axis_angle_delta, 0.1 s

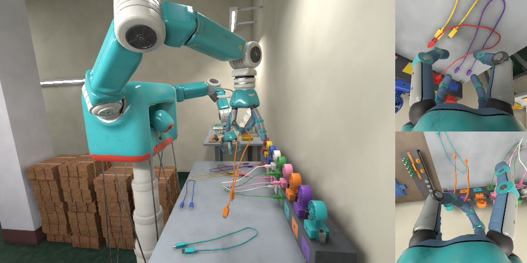R 467 -230 341, -1 0 -100, 74 67 -1, 0, tips 0 -3 109, 75 0 122, 0 4 109, -75 0 122. L 397 287 123, 11 11 -99, -99 1 -11, 60, tips 0 37 123, 36 0 123, 0 -37 124, -36 0 123. Base. Camera 466 -827 465, -22 96 -19, 97 22 -5

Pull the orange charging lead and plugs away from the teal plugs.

right position: 0.0 0.0 0.0; thumb: 0.0 1.9 -2.2; index: 0.0 0.0 0.0; middle: 0.0 -2.8 -3.6; ring: 0.0 0.0 -0.1
left position: 0.0 0.0 0.0; gripper: 6.0; thumb: 0.0 0.0 0.0; index: 0.0 0.0 0.0; middle: 0.0 0.0 0.0; ring: 0.1 0.0 -0.1
base: 0.0 0.0 0.0
